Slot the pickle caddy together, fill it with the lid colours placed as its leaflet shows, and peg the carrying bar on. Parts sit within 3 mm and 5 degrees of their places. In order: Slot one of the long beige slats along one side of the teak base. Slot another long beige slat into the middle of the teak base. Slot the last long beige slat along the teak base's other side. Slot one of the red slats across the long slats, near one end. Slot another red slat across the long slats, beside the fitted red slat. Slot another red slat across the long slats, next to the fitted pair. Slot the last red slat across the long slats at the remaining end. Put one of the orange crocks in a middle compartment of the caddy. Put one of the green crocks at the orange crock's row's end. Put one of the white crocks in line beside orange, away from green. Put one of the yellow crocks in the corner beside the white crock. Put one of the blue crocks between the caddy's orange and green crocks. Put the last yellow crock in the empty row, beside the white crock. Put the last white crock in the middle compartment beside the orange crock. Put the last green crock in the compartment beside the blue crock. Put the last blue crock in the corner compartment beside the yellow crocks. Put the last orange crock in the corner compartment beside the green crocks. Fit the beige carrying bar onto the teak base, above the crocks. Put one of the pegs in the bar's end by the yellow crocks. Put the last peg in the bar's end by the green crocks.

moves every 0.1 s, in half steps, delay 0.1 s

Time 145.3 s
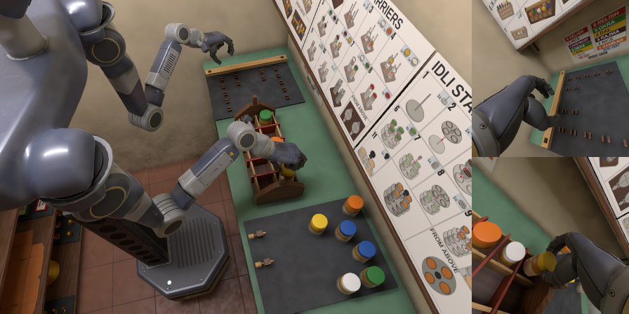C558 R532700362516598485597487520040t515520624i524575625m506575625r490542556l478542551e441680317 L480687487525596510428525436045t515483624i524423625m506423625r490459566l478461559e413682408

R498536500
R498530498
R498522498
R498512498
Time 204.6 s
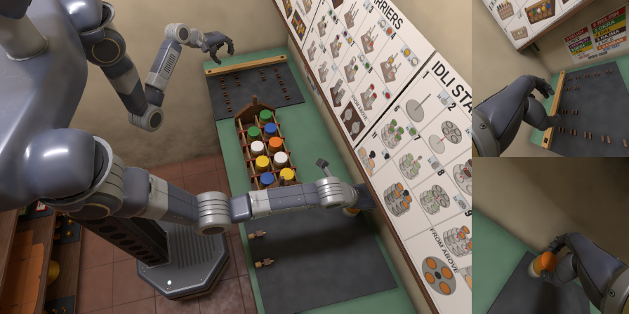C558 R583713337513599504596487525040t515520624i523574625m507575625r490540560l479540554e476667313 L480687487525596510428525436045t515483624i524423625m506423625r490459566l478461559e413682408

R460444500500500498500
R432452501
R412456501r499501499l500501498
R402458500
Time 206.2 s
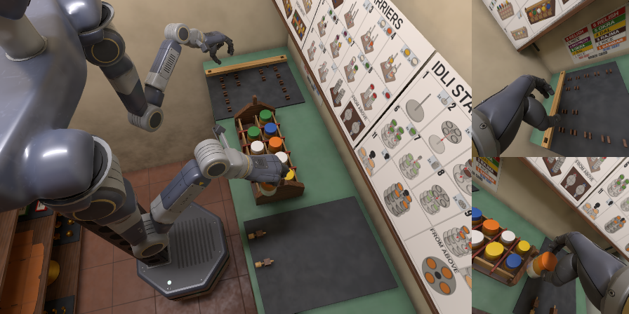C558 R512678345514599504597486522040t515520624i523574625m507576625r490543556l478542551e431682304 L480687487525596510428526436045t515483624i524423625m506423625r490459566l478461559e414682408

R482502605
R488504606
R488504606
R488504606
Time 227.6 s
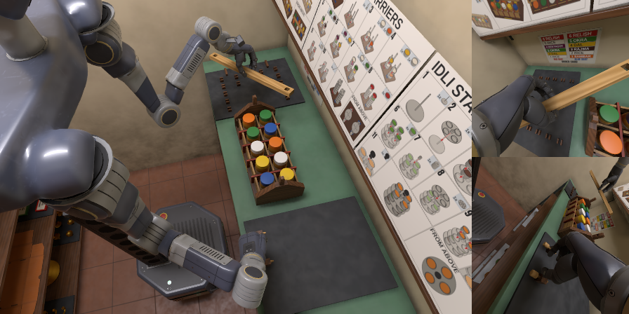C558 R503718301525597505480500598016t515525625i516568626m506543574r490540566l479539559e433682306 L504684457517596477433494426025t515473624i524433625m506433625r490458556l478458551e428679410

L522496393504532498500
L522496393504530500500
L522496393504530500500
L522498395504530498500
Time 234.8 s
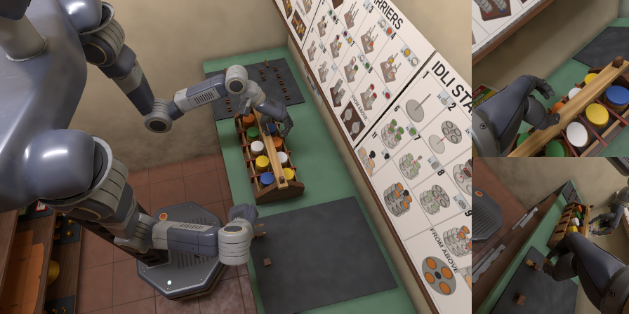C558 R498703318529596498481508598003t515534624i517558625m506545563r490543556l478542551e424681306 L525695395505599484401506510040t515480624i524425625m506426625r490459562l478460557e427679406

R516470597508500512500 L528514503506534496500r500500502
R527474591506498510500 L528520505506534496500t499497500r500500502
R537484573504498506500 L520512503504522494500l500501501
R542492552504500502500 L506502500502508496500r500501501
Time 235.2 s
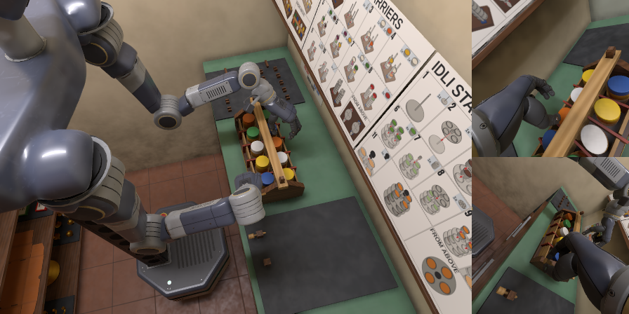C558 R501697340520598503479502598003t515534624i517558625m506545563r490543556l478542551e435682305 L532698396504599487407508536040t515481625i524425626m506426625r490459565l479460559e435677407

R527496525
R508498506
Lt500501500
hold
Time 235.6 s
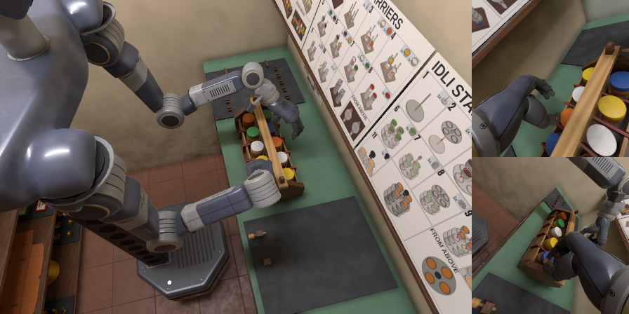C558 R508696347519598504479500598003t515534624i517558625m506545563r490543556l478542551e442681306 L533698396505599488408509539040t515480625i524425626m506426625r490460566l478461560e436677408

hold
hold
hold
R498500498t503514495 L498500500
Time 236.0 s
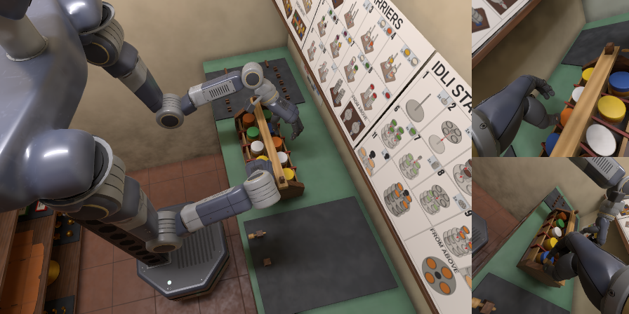C558 R508696347519598504479500598003t515534624i517558625m506545563r490543556l478542551e442681306 L533698396505599488408509539040t515481625i524425626m506426625r490460566l478461560e436677408

hold
hold
hold
R506498502498500502500
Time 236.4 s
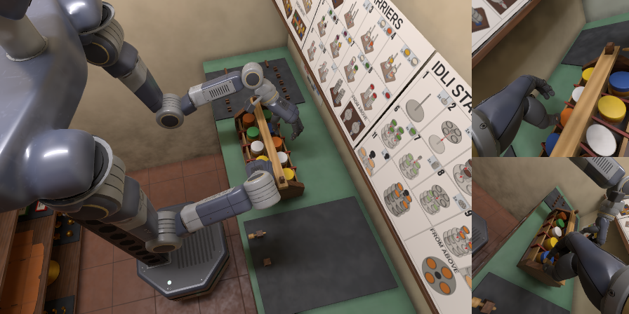C558 R508696347519598504479500598003t516534624i517558625m506545563r490543556l478542551e442681306 L533698396505599488408509539040t515481625i524425626m506426625r490460566l478461560e436677408

R514498505498498504500
R512502504498498504500
R508502502500500504500
R502502500500500502500
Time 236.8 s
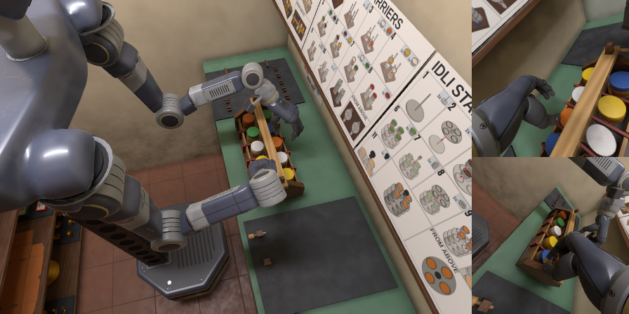C558 R510696347517599503478500598003t516534624i517558625m506545563r490543556l478542551e446680307 L533698396505599488408509539040t515481625i524425626m506426625r490460566l478461560e436677408

hold
hold
R498498500
hold
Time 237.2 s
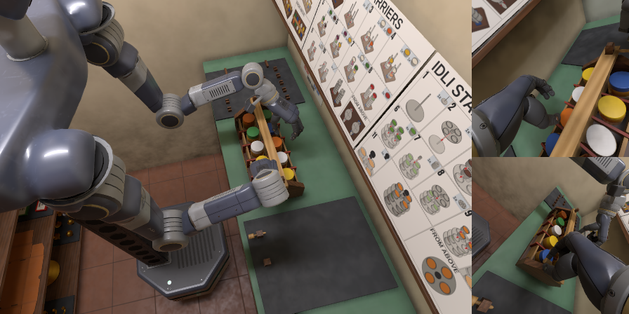C558 R511697347516599503478500598003t516534624i517558625m506545563r490543556l478542551e446680307 L533698396505599488408509539040t515481625i524425626m506426625r490460566l478461560e436677408

hold
R500500502
R502498502
R506498502
R510500502
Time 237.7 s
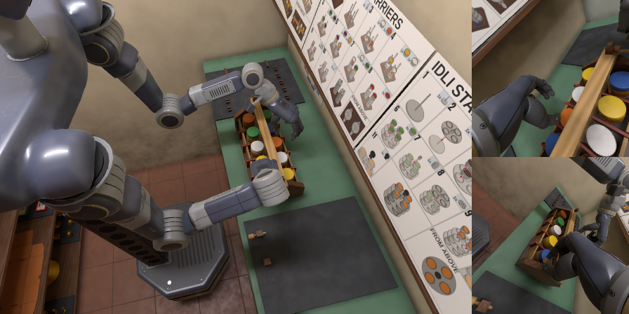C558 R511697348516599503478500598003t516534624i517558625m506545563r490543556l478542551e447680307 L533698396505599488408509539040t515481625i524425626m506426625r490460566l478461560e436677408

R508500502
hold
hold
hold
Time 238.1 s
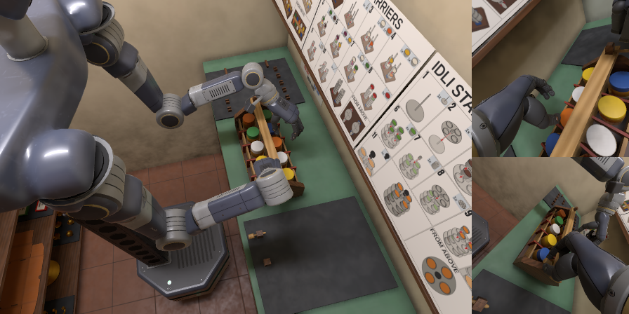C558 R513697348516599503478500598003t516534624i517558625m506545563r490543556l478542551e449680307 L533698396505599488408509539040t515481625i524425626m506426625r490460566l478461560e436677408

hold
hold
R496498500
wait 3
R508502500502498496500
R516504501502496492500
R520502501502498492500
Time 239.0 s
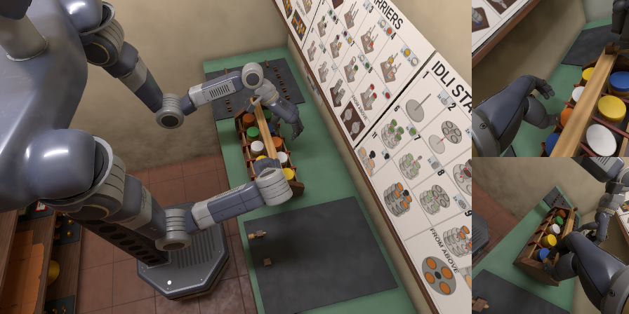C558 R514697348517598504478500598003t516534624i517558625m506545563r490543556l478542551e449680307 L533698396505599488408509539040t515481625i524425626m506426625r490460566l478461560e436677408

R518498503
R514498505
R510500504t501513496
hold
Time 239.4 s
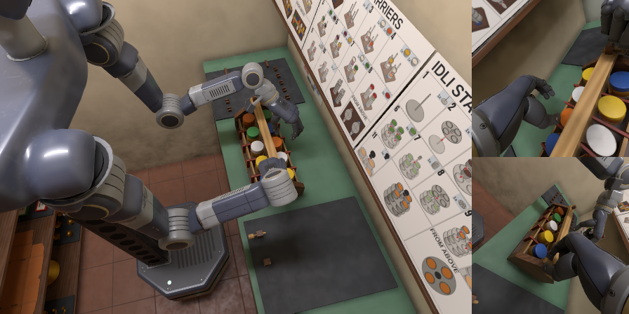C558 R518697349520598505477500597003t516534624i517558625m506545563r490543556l478542551e451679307 L533698396505599488408509539040t515481625i524425626m506426625r490460566l478461560e436677408

hold
hold
Rt501507498i501493498
Rt501500500i500500501
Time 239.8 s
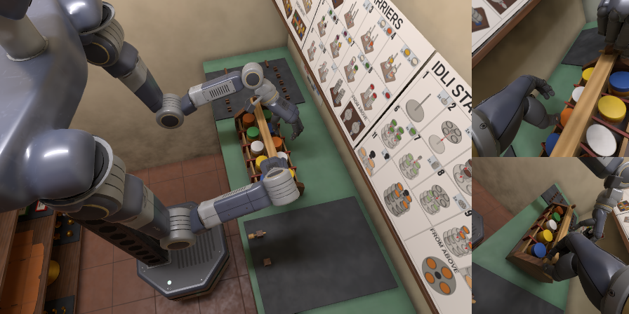C558 R519697349520598505477500597003t516534624i517558625m506545563r490543556l478542551e452679307 L533698396505599488408509539040t515481625i524425626m506426625r490460566l478461560e436677408

Rt500499500i500502500
Rt500497500i500502499
Rt500496500i500503499
Rt500496500i499504500
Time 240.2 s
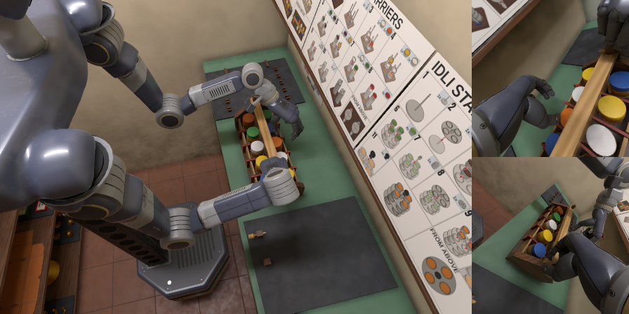C558 R519697349520598505477500597006t516532624i517560626m506545563r490543556l478542551e452679307 L533698396505599488408509539040t515481625i524425626m506426625r490460566l478461560e436677408

Rt500498500i499504500m500500502r500499502l500499501
Rt499499500m500500504r500498506l501497503
Rm500499504r500499504l500498504
Rm500499507r500497504l501498504
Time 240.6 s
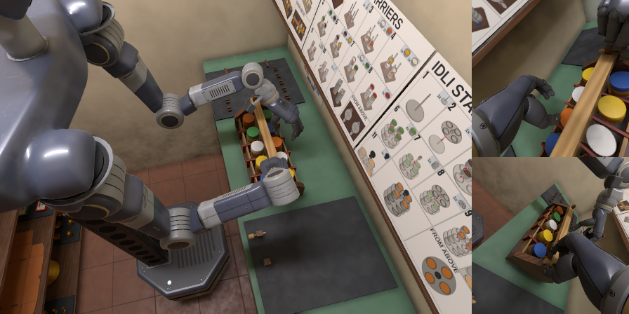C558 R519697349520598505477500597012t516529624i516565625m506545565r490542558l478541552e452679307 L533698396505599488408509539040t515481625i524425626m506426625r490460566l478461560e436677408

Rr500498504l501499505
Ri499500500m500501504
Rm500500502l500501503
R484496495m500500502r500501501l500500501
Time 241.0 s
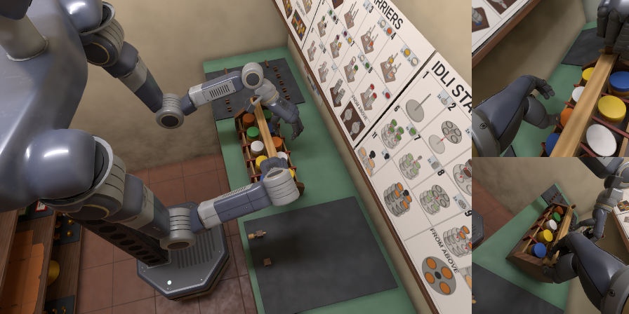C558 R519697349520598505477500597012t515528624i516566625m506544572r490539564l479539558e452679307 L533698396505599488408509539040t515481625i524425626m506426625r490460566l478461560e436677408

R456492490r500501501l500500501
R439498478500500498500t500497500i500503500r500501501
R437512462r500500501
R444532446500502496500i500502500
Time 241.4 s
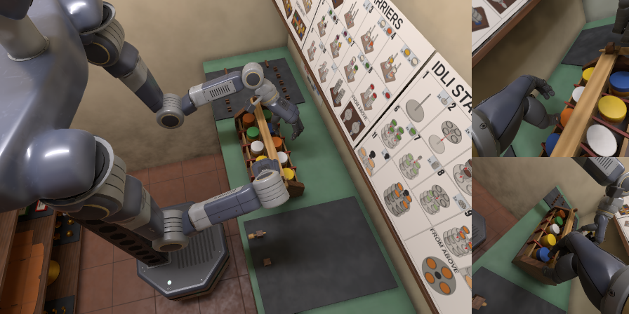C558 R511697347521598505477500597013t515528624i515566625m507544574r490540565l479539559e444681306 L533698396505599488408509539040t515481625i524425626m506426625r490460566l478461560e436677408

R453552432502502496500
R461562426502502496500
R469564431500502496500
R476560443
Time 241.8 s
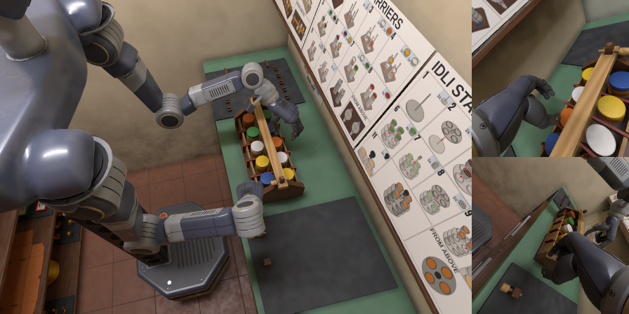C558 R501707333524597506478499598016t515525624i515568625m507544574r490540566l479539560e427682305 L533698396505599488408509539040t515481625i524425626m506426625r490460566l478461560e436677408

R488552459498500498500
R495536476
R496516490500500500500
hold
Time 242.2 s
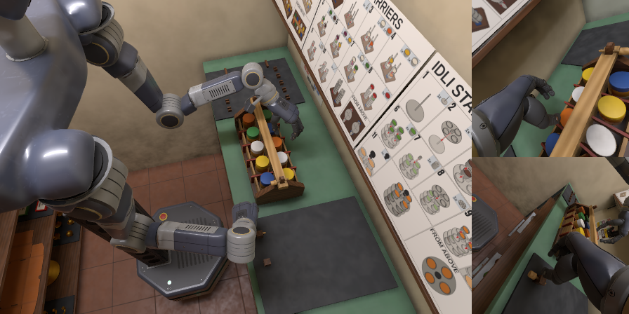C558 R498718323525597506479500598016t515525624i515568625m507544574r490540566l479539560e421681307 L533698396505599488408509539040t515481625i524425626m506426625r490460566l478461560e436677408

hold
hold
hold
R503500486
R505502472
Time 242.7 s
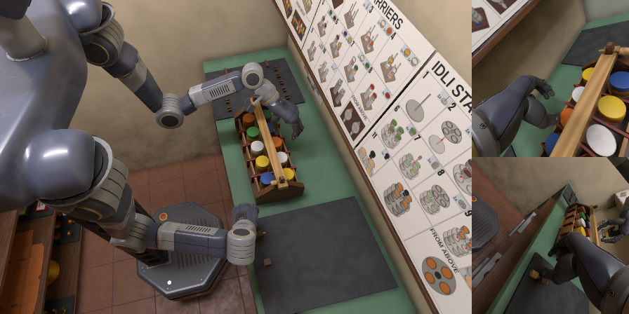C558 R498719323525597506479500598016t515525624i515568625m507544574r490540566l479539560e421681307 L533698396505599488408509539040t515481625i524425626m506426625r490460566l478461560e436677408

R505502468
R505504470498500500500
R503510480
R498516494
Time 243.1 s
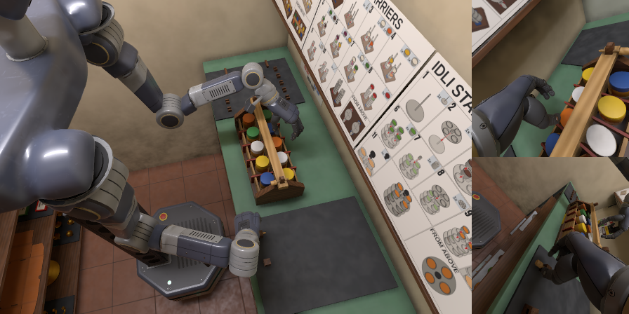C558 R500720316525597505479500598016t515525624i515568625m507544574r490540566l479539560e424681307 L533698396505599488408509539040t515481625i524425626m506426625r490460566l478461560e436677408

R498522500t500505499i500496499
R498526502t500503500i500497500
R498520500t500510500i501490500
R498514500t500502500i500498500
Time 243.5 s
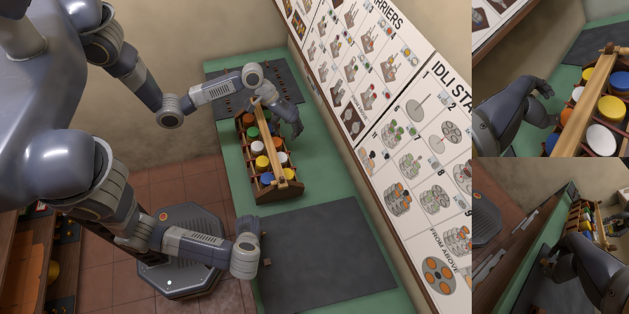C558 R500725316525597505479500598011t515529624i515565625m507544574r490540566l479539560e424681307 L533698396505599488408509539040t515481625i524425626m506426625r490460566l478461560e436677408

R498508500i500499500
R498506500t500503500i500496500
Rt500503501i500497501
Ri500496500
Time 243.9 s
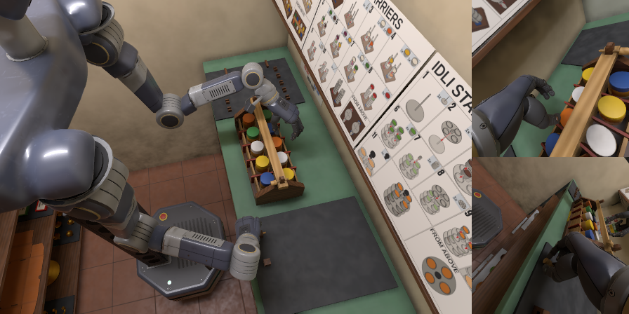C558 R500727315525597505479500598005t515533624i515560626m507544574r490540566l479539560e424681307 L533698396505599488408509539040t515481625i524425626m506426625r490460566l478461560e436677408

Rt500502499i500496499
Rt501508497i502491497m500500498r500501498l500501498
R494500500t501513495i502487495m500500497r500500497l501500497 L496498504
R478500497t501513495m500500497r500500497l501500497 L493490524
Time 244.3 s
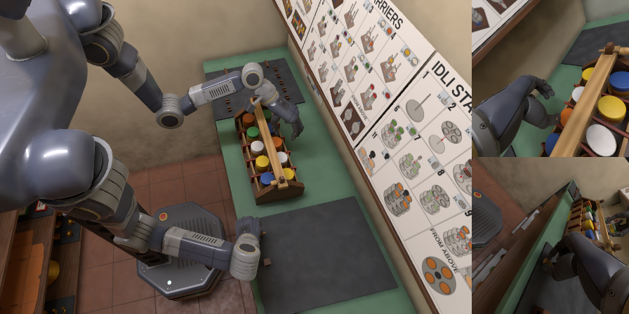C558 R500727315525597505479500598003t515533624i516559625m507544573r490540565l479539558e424681307 L533698396505599488408509539040t515481625i524425626m506426625r490460566l478461560e436677408

R460500492t501514495i502487495m500500497r500500497l501501497 L488480552
R454498492m500500497r500500497l501500498 L481472573
R458492496498500498500m500500497r500500497l500500498 L479468587
R476474507494502494500m500500497r500500497l500500498 L478466593
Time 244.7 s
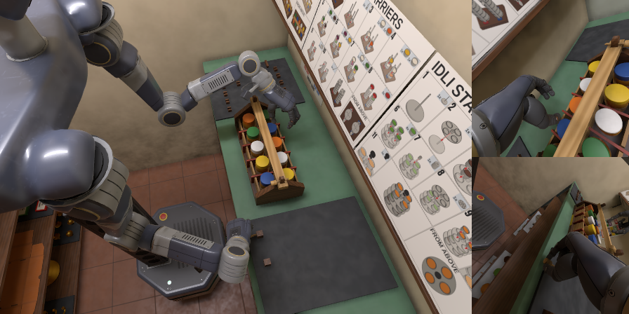C558 R492727314526597505479501598002t515534624i516558625m507544569r490540561l479540555e418680308 L530694408505599488408509539040t515481625i524425626m506426625r490460566l478461560e436677410

R493454520492502490500 L478466595
R500436540490502490500m500500497r500501498l500501498 L478470597
R500430558488504490500 L478476597
R497440580m500500497r499501498 L476486597
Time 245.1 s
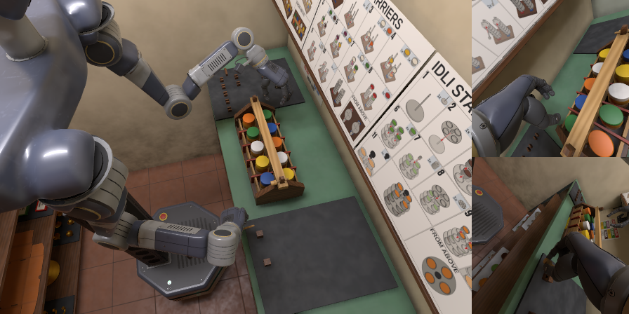C558 R491716320532595498481509598003t515534624i516558625m507544565r491541558l479540552e411679308 L526687429505599488408509539040t515481625i524425626m506426625r490460566l478461560e440674416

R494456596498502498500 L474496599
R492470602500500502500t502514496m500501498r500501499l500501499 L474510599
R492480604502500504500 L476522597
R490484606504500504500 L476530593
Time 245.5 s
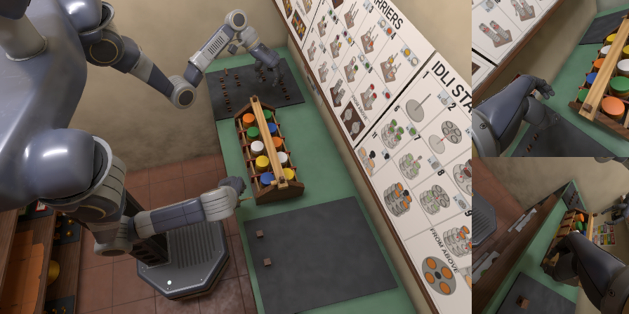C558 R490707341533594495482511598003t515534624i516558625m507545563r490541556l478541551e410679304 L521688452505599488408509539040t515481625i524425626m506426625r490460566l478461560e444671424

R490484606506498506500r499502499 L476534591
R490484606506498506500 L477534585
R490484604504500506500 L479530577502500500500
R490484604504500504500 L484524561
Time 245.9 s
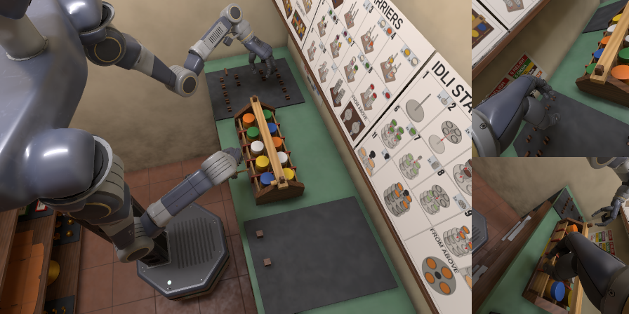C558 R488704365529596498481508598003t515534624i516558625m507545562r490543556l478542551e422681302 L516696471505599488408509539040t515481625i524425626m506426625r490460566l478461560e445668433

R490482604506500504500 L486516546
R490482604506500506500 L491508524
R490484604504500506500
R490484604504498506500
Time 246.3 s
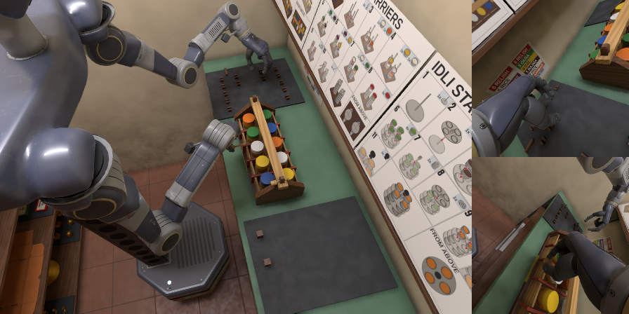C558 R486700389525597500481505598003t515534624i516558625m507545562r490543556l478542551e439681306 L514699480505599488409509539040t515481625i524425626m506426625r490460566l478461560e445664439

R492482604506498506500
R492482604506500506500
R496484604506500504500
R508490598504500504500
